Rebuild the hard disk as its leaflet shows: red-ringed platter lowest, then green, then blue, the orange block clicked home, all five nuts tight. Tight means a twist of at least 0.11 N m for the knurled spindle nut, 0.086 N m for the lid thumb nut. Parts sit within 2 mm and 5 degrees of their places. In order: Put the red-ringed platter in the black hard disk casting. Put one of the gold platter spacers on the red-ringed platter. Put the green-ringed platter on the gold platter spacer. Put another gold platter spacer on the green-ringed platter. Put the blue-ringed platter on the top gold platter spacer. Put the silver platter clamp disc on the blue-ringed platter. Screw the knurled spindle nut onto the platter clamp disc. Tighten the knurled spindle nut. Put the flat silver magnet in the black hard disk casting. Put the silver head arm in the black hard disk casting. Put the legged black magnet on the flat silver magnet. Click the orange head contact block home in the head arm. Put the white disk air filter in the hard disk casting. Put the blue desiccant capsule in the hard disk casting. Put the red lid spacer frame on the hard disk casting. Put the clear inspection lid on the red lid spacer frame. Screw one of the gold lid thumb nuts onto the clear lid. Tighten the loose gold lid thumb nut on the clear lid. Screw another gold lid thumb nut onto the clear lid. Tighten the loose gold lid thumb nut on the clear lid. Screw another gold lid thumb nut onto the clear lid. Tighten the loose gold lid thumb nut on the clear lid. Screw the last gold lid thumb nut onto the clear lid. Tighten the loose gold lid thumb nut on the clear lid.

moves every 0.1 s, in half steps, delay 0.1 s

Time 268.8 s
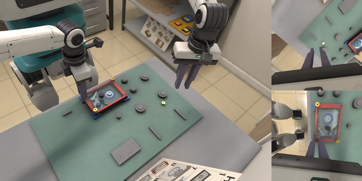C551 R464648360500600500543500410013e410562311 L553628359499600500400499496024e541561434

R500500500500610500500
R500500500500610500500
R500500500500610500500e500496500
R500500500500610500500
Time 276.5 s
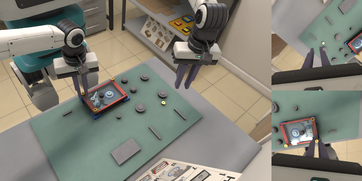C551 R464648360500600500403500476013e410561312 L553628359499600500400499496024e541561434

R500500500500610500500
R500500500500610500500e500496500
R500500500500608500500
R500500500500608500500
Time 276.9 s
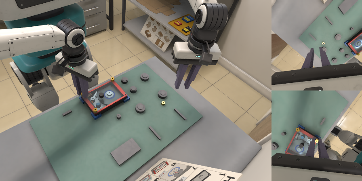C551 R464648360500600500423500563013e411560312 L553628359499600500400499496024e541561434

R500500500500610500500e498492499
R500500500500610500500
R500500500500610500500
R500500500500610500500
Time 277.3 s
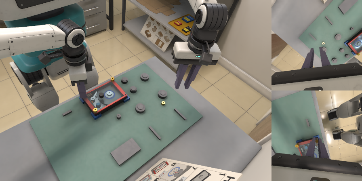C551 R464648360500600500495500600013e411559312 L553628359499600500400499496024e541561434

R500500500500610500500
R500500500500610500500e498492499
R500500500500610500500
R500500500500610500500
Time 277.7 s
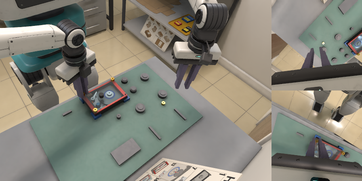C551 R464648360500600500563500577013e411559312 L553628359499600500400499496024e541561434

R500500500500610500500
R500500500500610500500e501492503
R500500500500610500500
R500500500500608500500
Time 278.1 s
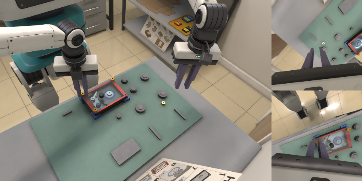C551 R464648360500600500600500494013e411557312 L553628359499600500400499496024e541561434

R500500500500602500510
R500500500500564500506
hold
hold
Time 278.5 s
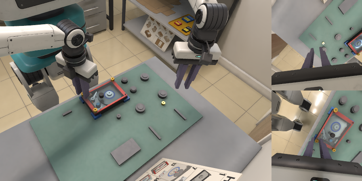C551 R464648360500600500586500448023e411557313 L553628359499600500400499496024e541561434

R500500500500500500500
hold
R500500500500492500500
R500500500500454500500
R500500500500412500500e500498500
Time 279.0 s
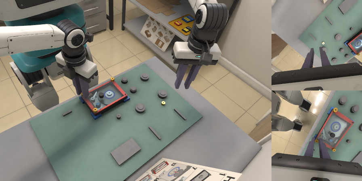C551 R464648360500600500587500450019e411557313 L553628359499600500400499496024e541561434

R500500500500394500500
R500500500500390500500
R500500500500390500500
R500500500500390500500
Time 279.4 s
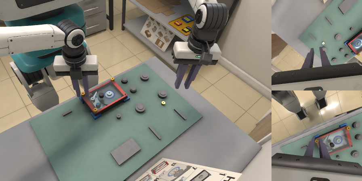C551 R464648360500600500598500521019e411558312 L553628359499600500400499496024e541561434

R500500500500390500500e500500500
R501500498500390500500
R500500500501390498500
R500500500501392498500
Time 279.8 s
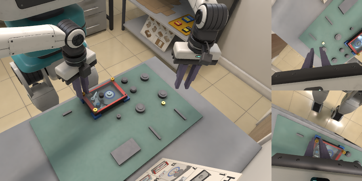C551 R464648360499600500549500587019e411559312 L553628359499600500400499496024e541561434

R500500500500392500500e502502501
R500500500500390500500
R500500500500390500500
R500500500500390500500e500500500
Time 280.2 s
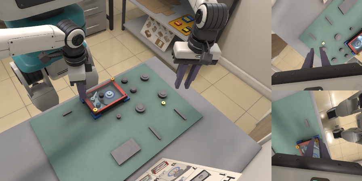C551 R464648360500600500469500595019e410560312 L553628359499600500400499496024e541561434

R500500500500390500500
R500500500500390500500
R500500500500390500500
R500500500500392500500e500500500
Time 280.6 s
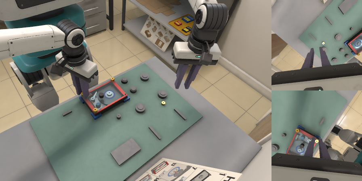C551 R464648360500600500409500541019e410560312 L553628359499600500400499496024e541561434

R500500500500392500500
R500500500500390500500
R500502500500390500500
R500500500500390500500e500498500
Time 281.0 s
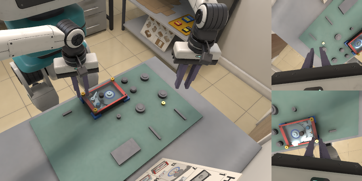C551 R464648360500600500408500460019e410561312 L553628359499600500400499496024e541561434

R500500500500390500500
R500500500500390500500
R500500500500390500500
R500500500498390499500e502500501
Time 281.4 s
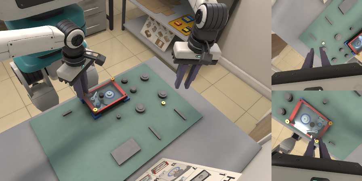C551 R464648360500600501468501405019e410562311 L553628359499600500400499496024e541561434

R500500500498390499500
R500500500500398500500
R500500500500438500500
R500500500500478500500
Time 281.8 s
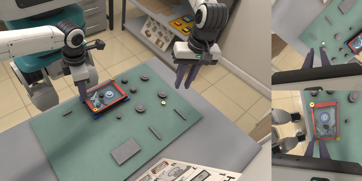C551 R464648360500600500547500412019e410562311 L553628359499600500400499496024e541561434

hold
R500500500500500500481
hold
hold
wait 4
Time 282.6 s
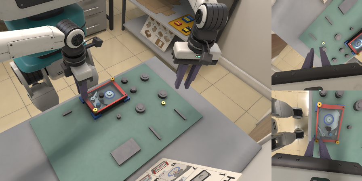C551 R464648360500600500556500417019e410562311 L553628359499600500400499496024e541561434

hold
hold
hold
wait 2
R500500500500544500500e503492503
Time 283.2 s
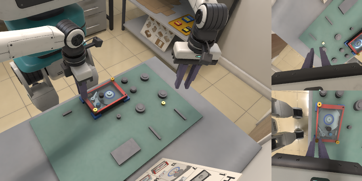C551 R464648360500600500555500417013e410562311 L553628359499600500400499496024e541561434

R500500500500588500500
R500500500500604500500
R500500500500604500500
R500500500500604500500
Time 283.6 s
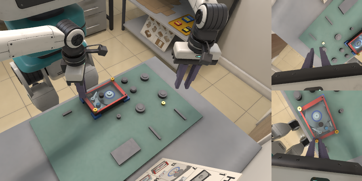C551 R464648360500600500496500400013e410561311 L553628359499600500400499496024e541561434

R500500500500604500500e500496500
R500500500500604500500
R500500500500604500500
R500500500500604500500e500498500
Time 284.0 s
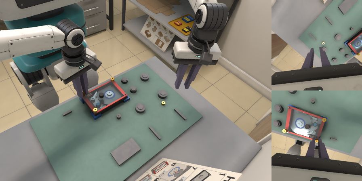C551 R464648360500600500426500432013e410561312 L553628359499600500400499496024e541561434

R500500500500604500500
R500500500500602500500e500494500
R500500500500602500500
R500500500500604500500
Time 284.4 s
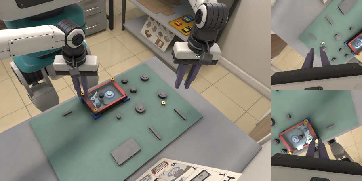C551 R464648360500600500400500504013e410561312 L553628359499600500400499496024e541561434

R500500500500604500500e498494499
R500500500500604500500
R500500500500604500500
R500500500500604500500
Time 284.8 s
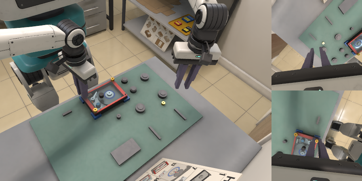C551 R464648360500600500433500574013e411560312 L553628359499600500400499496024e541561434

R500500500500604500500
R500500500500604500500e498492499
R500500500500604500500
R500500500500606500500
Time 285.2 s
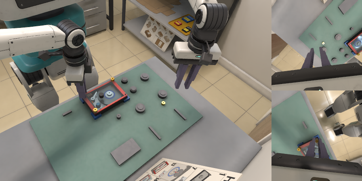C551 R464648360500600500505500600013e411560312 L553628359499600500400499496024e541561434

R500500500500602500500
R500500500500584500500
R500500500500560500500
R500500500500534500500e503494503
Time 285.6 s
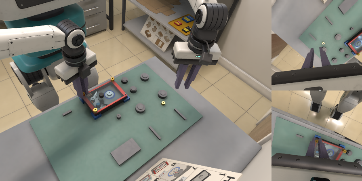C551 R464648360500600500567500575013e410559312 L553628359499600500400499496024e541561434

R500500500500516500500
hold
hold
R500500500500532500500
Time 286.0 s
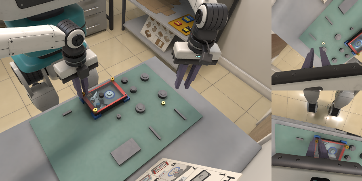C551 R464648360500600500575500567013e411559312 L553628359499600500400499496024e541561434

R500500500500560500500
R500500500500556500500
R500500500500540500500
R500500500500524500500
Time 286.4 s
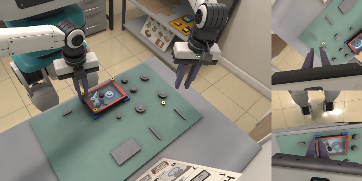C551 R464648360500600500593500537014e411559312 L553628359499600500400499496024e541561434

R500500500500512500500
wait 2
R500500500500500500510
R500500500500500500506
hold
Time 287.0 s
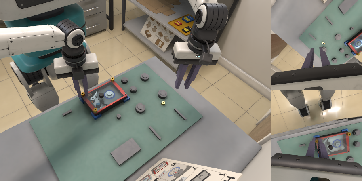C551 R464648360500600500596500529013e411559312 L553628359499600500400499496024e541561434

hold
hold
hold
R500498500 L498502499
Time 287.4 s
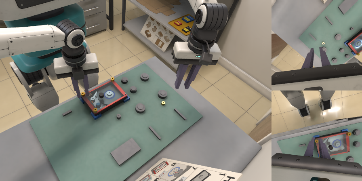C551 R464648360500600500596500529019e411559312 L553628359499600500400499496024e541561434

R500488500 L494510500500494500500
R496474499 L485522501500486500500
R481454494 L477536501500476500500
R461438489500500500511 L470544500500470500500
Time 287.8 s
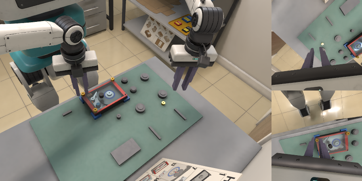C551 R463644360500600500596500529019e410557312 L551631359500600500401500488024e541562434

R442440485 L466548501500468500500
R428450482e420470486 L468550502500470500500
R430462483e425474491 L475550500500476500500
R441470486 L484544499500484500500
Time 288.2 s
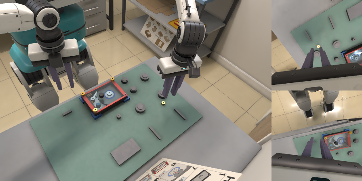C551 R450632357501600500596499529030e395550309 L544642359500600500406500466024e542566434

R461480491 L492532499500492500500
R479488493499500502500 L498518499
R489494496 L500510500e499496502
R494498498 L500506500
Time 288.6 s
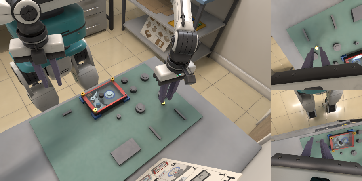C551 R443628355501600500596499529030e385548308 L542648359500600500408500461024e542569434

hold
hold
hold
L500512500
L500524500
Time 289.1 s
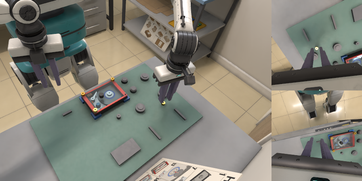C551 R442628354500600500596500529030e384548308 L542649359500600500408500461024e542569433

R500500500 L499530502
L500526500
L500518500
L500512500
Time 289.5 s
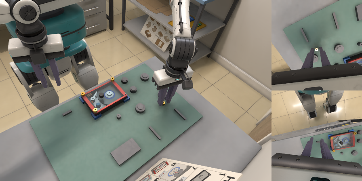C551 R442628354500600500596500529030e384548308 L542654359500600500408500461024e542571433

L500508500
hold
hold
L502500501500500500476
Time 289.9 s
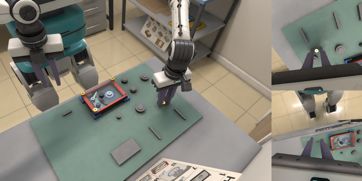C551 R442628354500600500596500529030e384548308 L542656359500600500408500461024e542572433

hold
hold
hold
hold
hold
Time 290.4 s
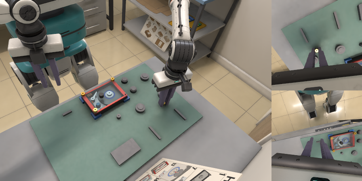C551 R442628354500600500596500529030e384548308 L542656359500600500408500461013e542572433

L500498500
L500486500
L498470499498498499500
L487446502500494500500
L472432503500490500500
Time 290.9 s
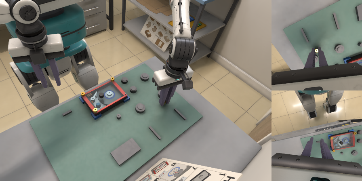C551 R442628354500600500596500529030e384548308 L542653359500600499408500460013e542571434

L450448504500480500500e501470504
L428476507502470501500e498480499
L419492508501466503500e496488492
L417496508501466503500e495490490
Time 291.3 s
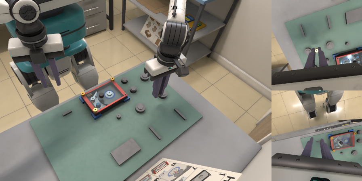C551 R442628354500600500596500529030e384548308 L532642360501600499415500447013e542565434

L417496508499466502500e494490487
L419496508500468500500
L432502507500472500500
L448508504501478503500
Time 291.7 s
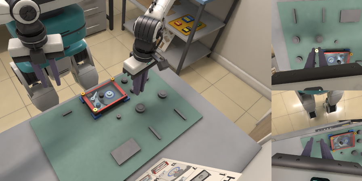C551 R442628354500600500596500529030e384548308 L513641362501600499431500427013e541563432

L468514502501486503500
L485514501
L496510501
L500506500
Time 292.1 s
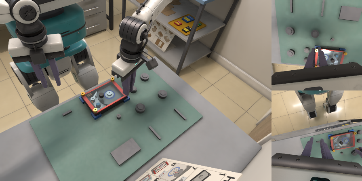C551 R442628354500600500596500529030e384548308 L506644363500600500440500420013e539564429

hold
hold
hold
L494500504
